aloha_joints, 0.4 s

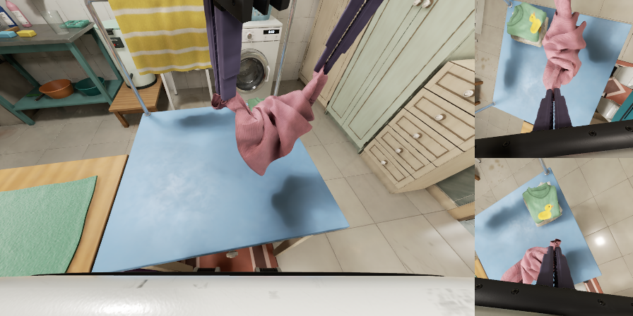R joints 144 36 -118 90 -51 85 72, 474 -167 1097, 19 14 -97, -41 -89 -21, 3. L joints 133 15 -90 94 -61 97 25, 387 19 1098, 24 4 -97, -80 -56 -22, 4. Torso joints 266. Base. Head 0 52. Camera 145 0 1228, 61 0 -79, 0 -100 0
[2.322, 0.255, -1.567, 1.648, -1.072, 1.702, 0.439, 0.03, 2.505, 0.625, -2.053, 1.578, -0.891, 1.475, 1.265, 0.02, 0.266, 0.000, 0.000, 0.000, 0.001, 0.909]

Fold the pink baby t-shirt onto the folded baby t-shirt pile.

[2.323, 0.321, -1.538, 1.592, -1.138, 1.788, 0.119, 0.05, 2.559, 0.596, -2.044, 1.548, -0.853, 1.471, 1.455, 0.00, 0.266, 0.000, 0.000, 0.000, 0.001, 0.909]
